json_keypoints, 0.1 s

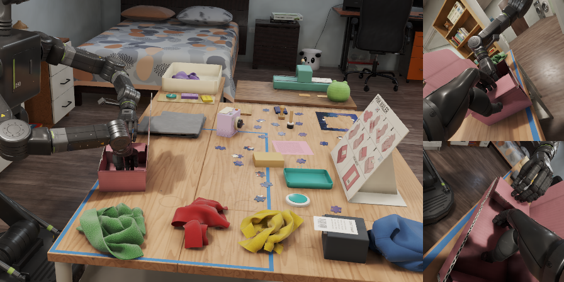R 507 -136 757, 6 2 -100, -19 98 1, 80, tips 15 -1 124, 21 94 125, 4 94 125, -13 95 122, -28 96 107. L 467 -14 823, 12 -44 -89, -23 86 -45, 39, tips 15 -19 125, 21 -73 126, 4 -73 126, -12 -73 121, -28 -75 109. Base. Camera 1050 -1658 1523, -14 92 -37, 98 17 4
{"right": {"points": [500.3, -138.1, 876.4, 516.6, -184.6, 756.1, 497.4, -86.9, 757.0], "thumb": [15.0, -0.7, 124.1], "index": [21.5, 93.9, 125.3], "middle": [4.3, 94.0, 125.2], "ring": [-12.6, 94.9, 121.8], "little": [-28.0, 95.5, 106.7]}, "left": {"points": [452.2, 38.6, 929.9, 459.7, 11.6, 809.6, 473.4, -39.0, 836.2], "thumb": [15.0, -19.1, 124.9], "index": [20.8, -72.7, 125.6], "middle": [3.9, -73.0, 125.8], "ring": [-12.4, -72.9, 121.4], "little": [-27.7, -75.2, 109.4]}, "base": [0.0, 0.0, 0.000]}

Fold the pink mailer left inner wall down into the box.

{"right": {"points": [500.0, -138.7, 865.8, 515.3, -185.8, 746.2, 496.6, -90.6, 745.7], "thumb": [15.0, 1.0, 124.5], "index": [22.0, 91.7, 125.6], "middle": [3.8, 94.4, 126.1], "ring": [-12.6, 95.1, 121.8], "little": [-27.9, 95.3, 107.0]}, "left": {"points": [455.9, 26.9, 924.4, 460.5, 10.5, 802.3, 474.3, -40.3, 822.7], "thumb": [15.0, -21.8, 123.9], "index": [20.6, -72.6, 124.8], "middle": [3.2, -72.9, 125.3], "ring": [-13.2, -72.4, 121.7], "little": [-27.8, -75.3, 109.4]}, "base": [0.0, 0.1, 0.000]}
